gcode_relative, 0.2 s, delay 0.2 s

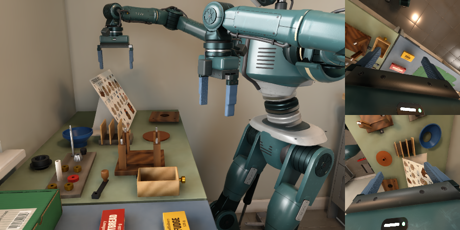R 505 -385 332, 0 -1 -100, 93 -36 0, 110. L 378 174 281, 0 0 -100, 0 100 0, 110. Base. Camera 735 728 444, -38 -88 -28, -92 40 0

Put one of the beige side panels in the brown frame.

T1 G91 G1 X0.0 Y-0.2 Z-43.3 A-0.1 B0.0 C0.1 S67.4
